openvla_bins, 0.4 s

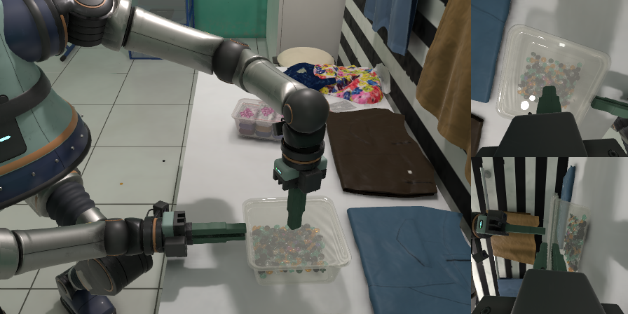R 8 137 828, 100 -4 4, 0 82 58, 7. L 107 116 817, 0 82 57, -90 24 -35, 0. Camera 656, 0 -82 -57

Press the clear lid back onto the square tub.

127 128 128 128 129 130 14 128 131 130 128 128 128 0
